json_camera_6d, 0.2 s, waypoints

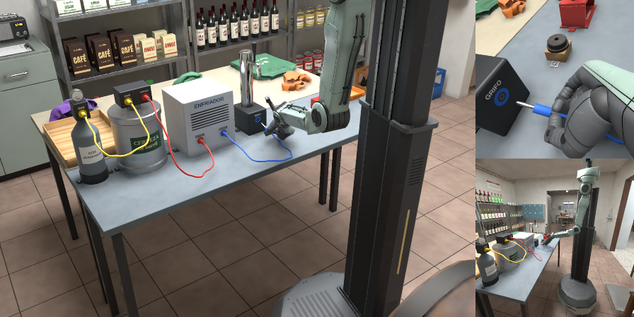R 141 -105 2008, -53 44 72, 76 -13 64, 0, tips 22 44 128, 25 65 131, 8 54 75, -13 52 68. Base. Camera 947, -4 -86 -50
{"arm": {"position": [0.141, -0.105, 2.008], "rotation": [-0.378, -0.887, 0.264, 0.757, -0.133, 0.639], "gripper": 0.000, "thumb": [0.022, 0.044, 0.128], "index": [0.025, 0.065, 0.131], "middle": [0.008, 0.054, 0.075], "ring": [-0.013, 0.052, 0.068]}, "base": [0.000, 0.000, 0.000]}

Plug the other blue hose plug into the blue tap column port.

{"arm": {"position": [0.133, -0.115, 2.015], "rotation": [-0.378, -0.887, 0.264, 0.757, -0.132, 0.640], "gripper": 0.000, "thumb": [0.023, 0.050, 0.126], "index": [0.026, 0.059, 0.128], "middle": [0.008, 0.054, 0.075], "ring": [-0.013, 0.052, 0.067]}, "base": [0.000, 0.000, 0.000]}
